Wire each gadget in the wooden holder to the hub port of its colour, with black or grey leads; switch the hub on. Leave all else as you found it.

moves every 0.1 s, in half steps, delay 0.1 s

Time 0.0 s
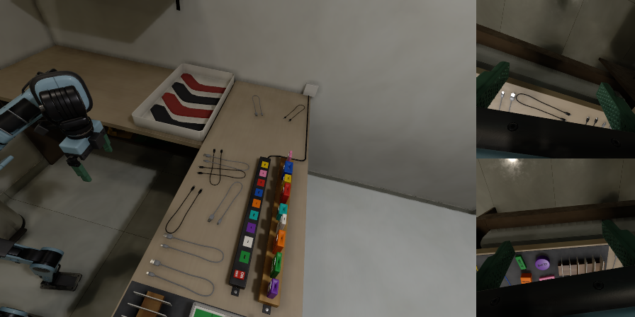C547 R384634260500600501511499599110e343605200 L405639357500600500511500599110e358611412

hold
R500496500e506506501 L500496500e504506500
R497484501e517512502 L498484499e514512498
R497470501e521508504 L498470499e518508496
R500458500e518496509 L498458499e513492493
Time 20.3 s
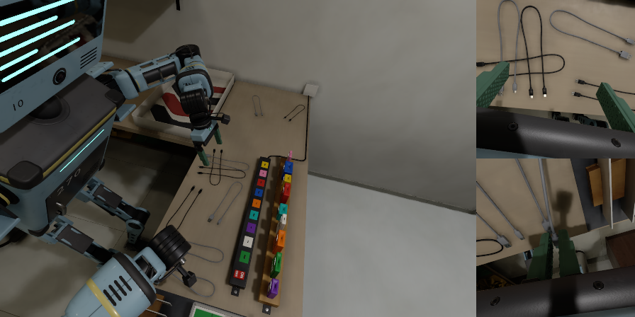C547 R461672298473595511459499409009e422615237 L490653389530595490466500406110e460604470

R559416521496522494500e528458530
R556416522496522491500e525456530 L500500500500500500460
R554414527496524491500e525450535 L499502493497500496460
R548418533495524493500 L496508485496502494460
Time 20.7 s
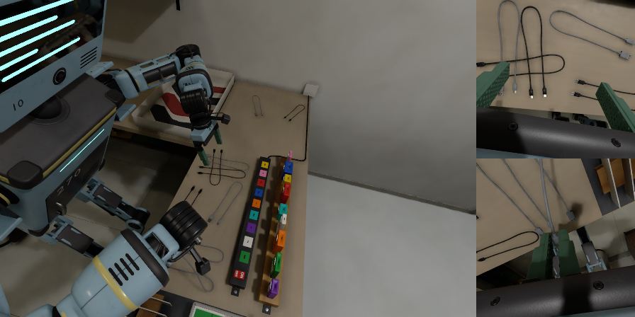C547 R473653303480597513444500417009e428605244 L490653389531594489466500406095e460604470

R540422545495522493500 L495514475494504490460
R534420557495524493500 L493520465493504487460
R528420561492524494500e524444559 L492522462493506483471
R527422563492524494500 L493522461491506482500
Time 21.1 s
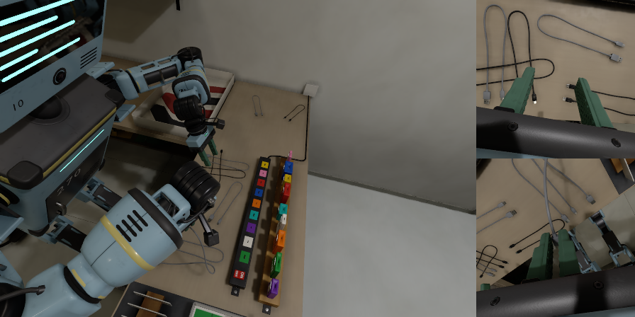C547 R481636315487598511430499429009e433594256 L489657382539591484463499407038e463606467

R527420563493524492500 L491522460491506482500
R526424560495522493500 L489524459490506484500
R525424557495522493500 L490522457491506482500
R521428551494520495500e504454572 L490522457489506481500
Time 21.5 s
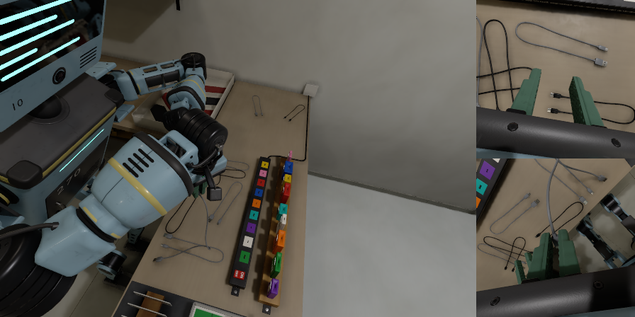C547 R486618328493599508418499442009e437584271 L487662373550583476459498409037e467610462

R515436537496514496500e499458560 L488524452488508480500
R510448521499508497500e497470541 L489526450488508479500
R504462506 L490524453490506479500
R502472501500500500500 L490520457491506482500
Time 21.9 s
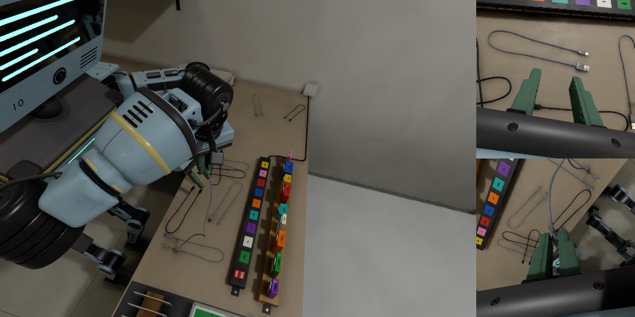C547 R488606334496600507415500448009e436577281 L485668362560573467454498411037e471617454

R500476500 L491518464492504485500
R500480500 L491516469493504487500
R500482500 L491516469493504487500
R500482500 L491516469494506486500
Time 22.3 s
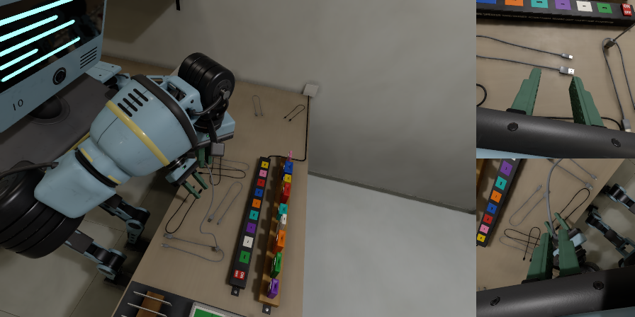C547 R488602334496600507415500448009e436575284 L483671355566564461451498413037e473623447

R500480500 L493516470494506486500e506522470
R500480500 L493516470493504487500e506522470
R500486500 L492516471493504487500
R501494498 L492514471493504487500
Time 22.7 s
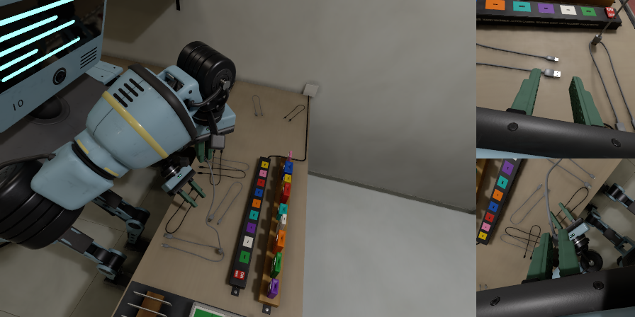C547 R488598334496600507415500448009e435574286 L481675348571555455447499415037e474629440

R500508500 L493512474495504488500
R500518500 L492512476494504490500
R500526500 L494512477496504491500
R500526500 L495510479496502491500
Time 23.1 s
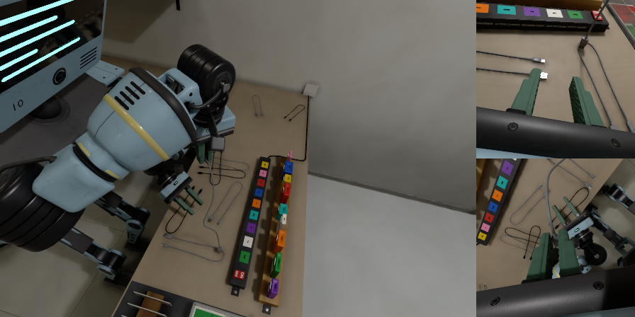C547 R488601334496600506415500448009e436575284 L480678343573547451445500417037e475634435

R500520500 L496506485496502494500
R500514500 L497504492497502496500
L497504496
L498502499
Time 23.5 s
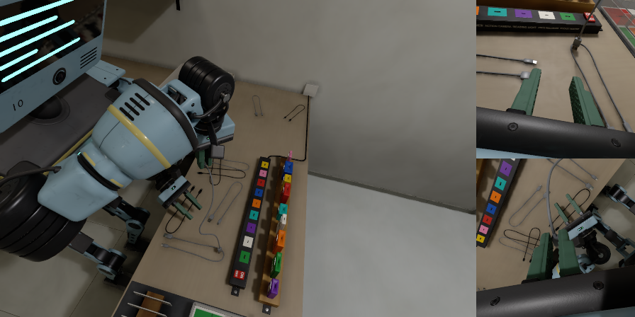C547 R488604334496600507415500448009e437577282 L479679340575544449444500417037e475636433

hold
hold
L510502489501504498500
L521506477499508497500
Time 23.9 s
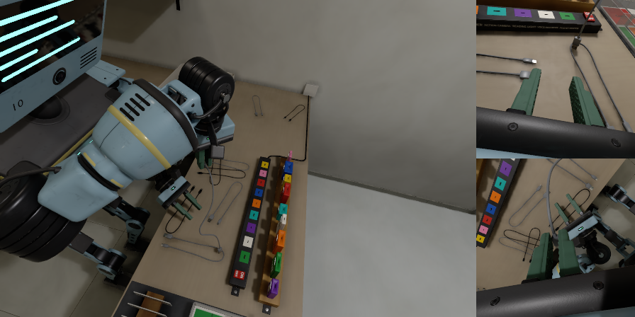C547 R488604334496600507415500448009e437577282 L480679339574543449443500418037e475636433

L532512458497512496500
L543516446497516496500
L548516439496520496500e505490482
L548516439496520496500
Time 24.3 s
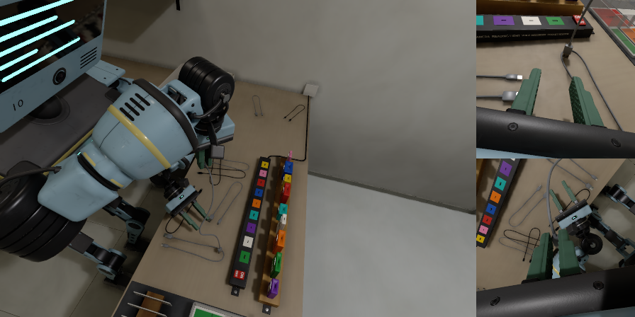C547 R488604334496600507415500448009e437577282 L489682329569540440434500425037e475635430

L546514440497518496500
L541512445497516496500
L536510455496512498500
L528510467
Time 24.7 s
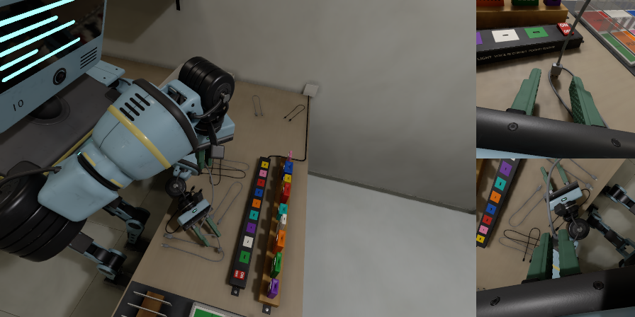C547 R488604334496600507415500448009e437577282 L498685317563537431426500433037e476635424

L524508474500502500500
L518506478
L512504486
L506504492
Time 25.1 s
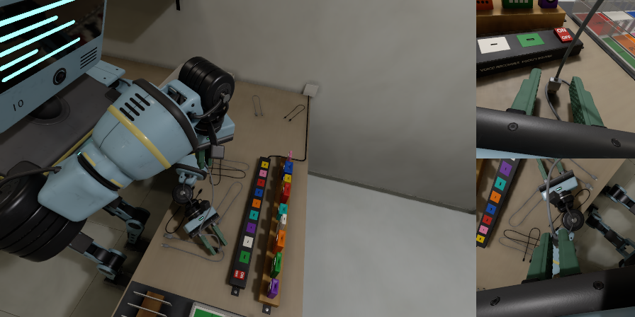C547 R488604334496600507415500448009e437577282 L502686312562537431425500433037e475636420

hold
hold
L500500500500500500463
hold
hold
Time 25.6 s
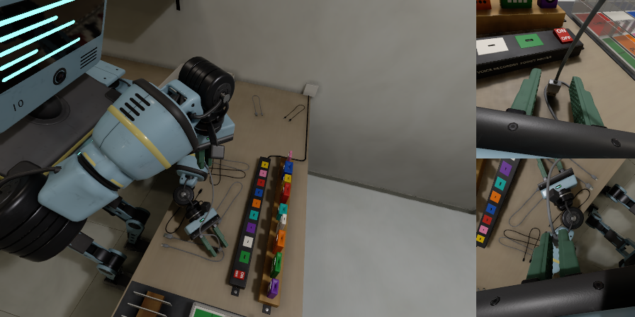C547 R488604334496600507415500448009e437577282 L503687312562537431425500433030e475636420

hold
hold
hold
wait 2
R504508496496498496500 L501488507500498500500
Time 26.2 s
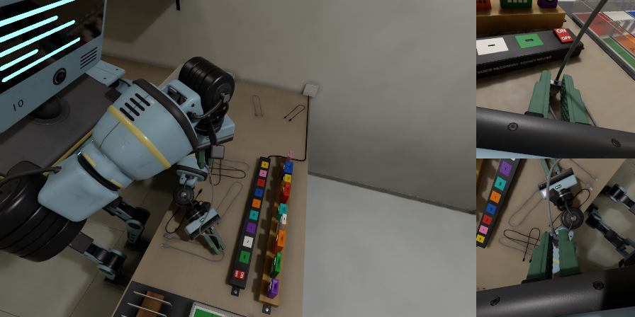C547 R488604334496600507415500448009e437577282 L503687312562537431425500433014e475636420

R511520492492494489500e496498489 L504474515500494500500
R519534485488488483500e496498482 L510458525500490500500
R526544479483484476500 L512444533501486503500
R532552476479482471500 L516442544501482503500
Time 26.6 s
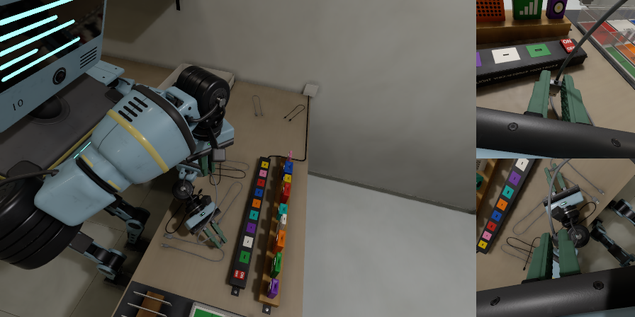C547 R492611331508600498419505441009e436577279 L504678317567537435430500428015e477630424

R536556473476480468500 L517450551502480501500
R539560471473478464500 L519466561502478501500e502468532
R542562470472476461500 L522474567501478503500
R544562471471474461500 L522482572503476504500
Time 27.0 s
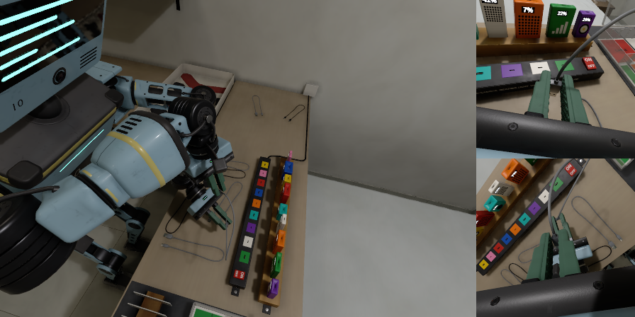C547 R501624324536592482433512427009e435580273 L508669330575539447443500418014e477623431

R543562472471474461500e497512479 L524484572503474504500
R544562471471476461500e498512481 L523484570501474503500
R541560471471476461500 L520482566501476503500
R540564473471474461500 L517484555502478501500
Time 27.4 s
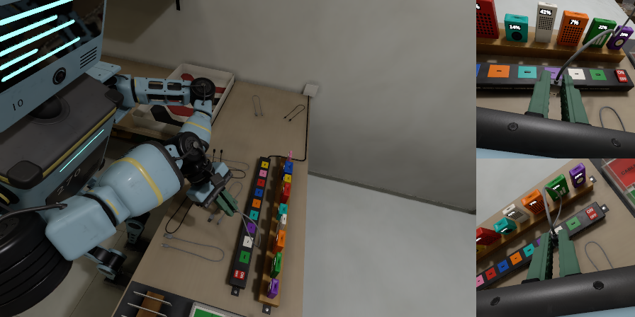C547 R511638318565571473452511413009e436583269 L513666346583542462459499409014e476621439

R542570474471474461500 L513486545502480501500
R539570475472476461500 L511486537501480503500
R535564479474478462500 L508486529501482503500
R525546486480482472500 L506488519502488501500
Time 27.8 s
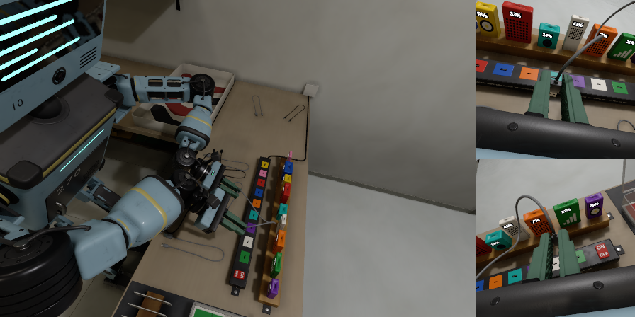C547 R519653313587543475470503405009e439594267 L515663354587543475473500404014e475619442

R515528492488488483500 L504492511502492501500
R508514497494494490500 L502496505
R503504499
hold
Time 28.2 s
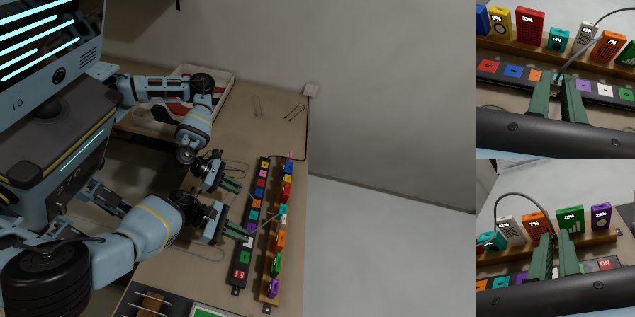C547 R521657312591534478476500403009e440598267 L516662356587544479476500403014e475619441

hold
R500500500
hold
R506500496499500502500
R519502489495500502500
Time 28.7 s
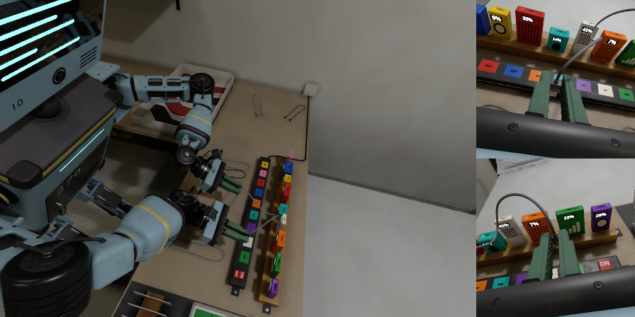C547 R522657311591534477476500403009e440598267 L516662356587544479476500403014e475619441

R536504478489502504500
R553508466486502506500e506516505
R563508460483500507500e507524504
R564510461483500507500e509526509 L500500500e500502500
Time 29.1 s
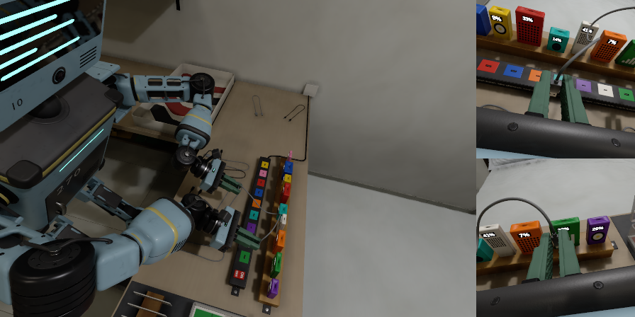C547 R533659305590535473475488404009e441601268 L516662356587544479476500403014e475619441

R556510468487500504500e508532506 Le500494500
R543510477492500503500e508532506
R527512487495500502500e507524508
R516508495
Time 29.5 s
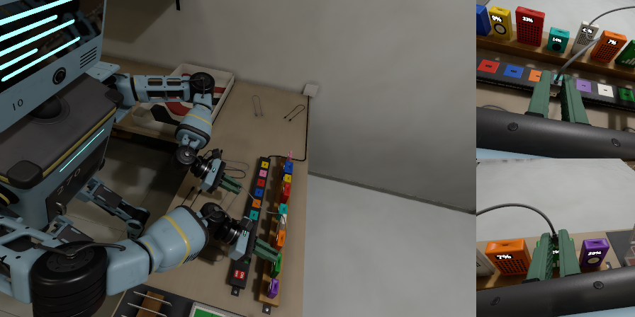C547 R543661299588536470476481405009e443607270 L516662356587544479476500403014e475618441

R510504498
R508508497
R508510497
R505510498
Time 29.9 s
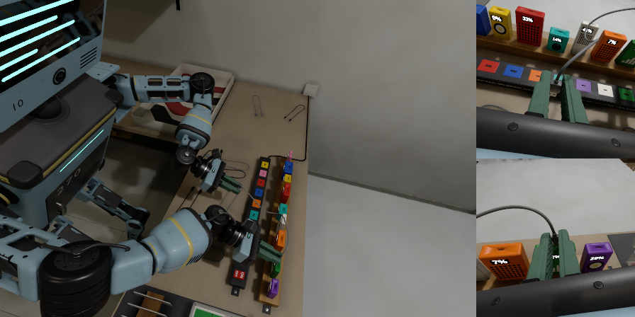C547 R545662299589535470475480405009e443609271 L516661356587544479476500403014e475618441

R505510498501500503500
R508512497504500506500
R510512498504500509500
R513512497502500510500
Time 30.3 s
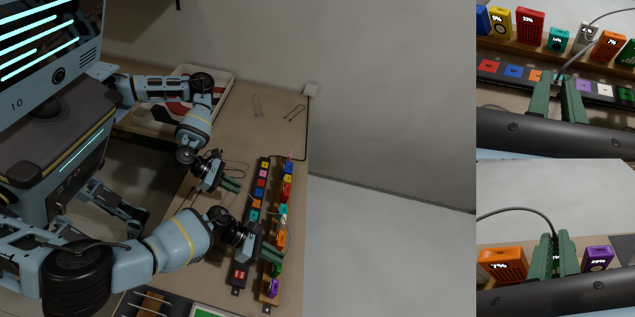C547 R546662298588537470476481405009e444609271 L515661356587544479476500403014e475618441

R513512497502500510500
R510510498
R504508500500498500500
R496508507497498492500
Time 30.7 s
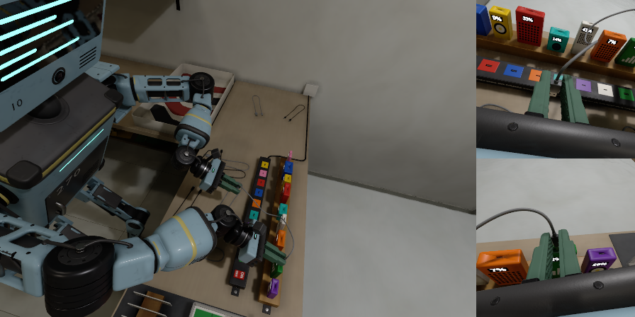C547 R547663298587540470477480405009e444609272 L515661356587544479476500403014e475618441

R490508511496498487500
R490508515493498487500
R494508517492498494500
R497508519494498499500
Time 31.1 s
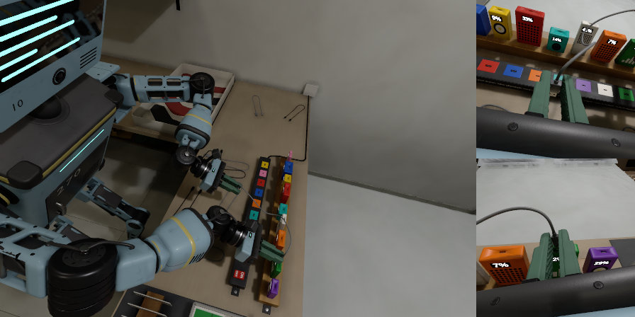C547 R546662301590530469475477406009e444611273 L516661356587544479476500403014e475618441

R501508516496500503500
R503510513497500505500
R502510510504498502500
R501512507517498497500
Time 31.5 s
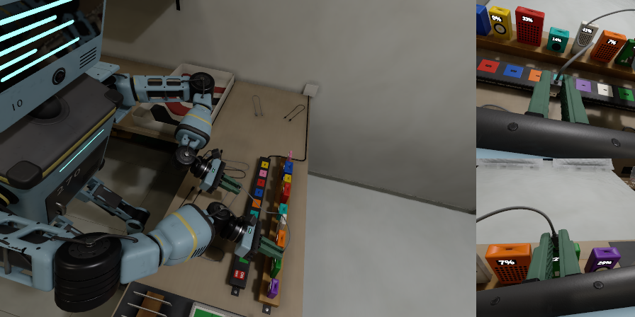C547 R546662302590529467475474407009e445611275 L516661356587544479476500403014e475618441

R499514502527498496500
R498516499529496496500
R496518494526498497500e492506476
R496522491521498499500
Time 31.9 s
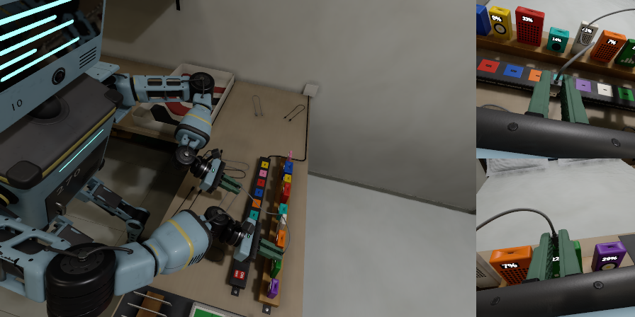C547 R546663301592530474475493404009e443612270 L516661356587544479476500403014e475618441

R496524491514498503500
R498528495512498508500
R500532500511500514500
R499536502509500518500
